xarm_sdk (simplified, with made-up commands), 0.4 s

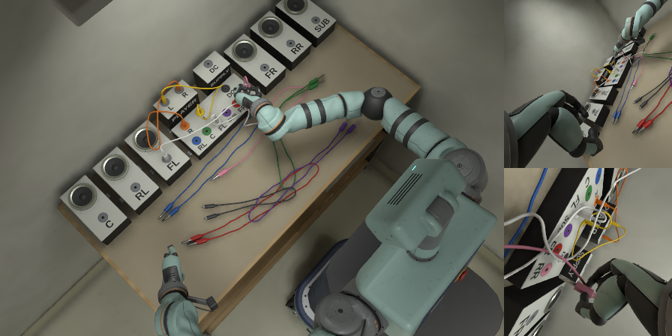R 721 -131 130, 52 -75 -41, 82 57 0, 2, tips 15 28 90, 16 48 92, 6 38 53. L 475 387 230, 23 -13 -97, -84 48 -26, 12, tips 14 -22 90, 14 -57 91, 5 -37 62. Base. Camera 216 390 1421, 23 -25 -94, -73 -68 0
right.set_servo_cartesian([720.9, -131.4, 129.6, -179.5, 65.9, 125.3])
right.set_gripper_position(22)
right.move_thumb(14.8, 27.9, 90.2)
right.move_index(15.7, 47.6, 91.5)
right.move_middle(5.5, 37.5, 53.3)
left.set_servo_cartesian([474.7, 386.7, 230.0, -164.8, 0.2, -119.5])
left.set_gripper_position(129)
left.move_thumb(14.1, -22.2, 90.4)
left.move_index(14.2, -57.4, 91.4)
left.move_middle(5.3, -36.6, 62.4)
base.move(0.0, 0.0, 0.0)

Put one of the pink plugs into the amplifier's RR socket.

right.set_servo_cartesian([741.0, -144.7, 108.1, -180.0, 68.9, 124.7])
right.set_gripper_position(0)
right.move_thumb(17.8, 49.9, 76.2)
right.move_index(20.7, 25.6, 75.5)
right.move_middle(5.5, 37.5, 52.3)
left.set_servo_cartesian([474.7, 386.7, 230.1, -164.9, 0.2, -119.5])
left.set_gripper_position(133)
left.move_index(14.4, -57.2, 91.0)
left.move_middle(5.3, -36.6, 62.5)
base.move(-0.1, -0.1, 0.0)
